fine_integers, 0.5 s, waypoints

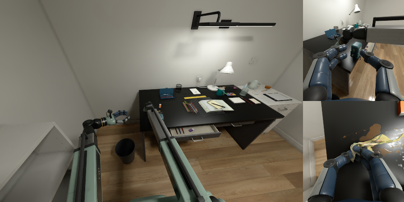R 869 -60 778, 59 1 -81, -15 -98 -13, 0, tips 0 -7 146, 12 6 148, -12 5 147. L 608 111 997, 44 -88 -17, -89 -45 0, 30, tips 0 24 146, 12 -23 146, -12 -23 146. Camera 47 -9 1535, 80 -9 -60, -11 -99 0
86915,-6008,77765,-29056,2797,-9454,0,0,-671,14644,1152,562,14772,-1152,546,14739,60780,11084,99690,16985,-10513,14287,3029,0,2419,14552,1151,-2317,14627,-1152,-2323,14627

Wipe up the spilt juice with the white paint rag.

86857,-3432,77801,-28787,2613,-9729,0,0,492,14081,1151,-475,14314,-1151,-308,14348,60770,11063,99696,16986,-10516,14286,3046,0,2491,14505,1151,-2331,14604,-1151,-2349,14608
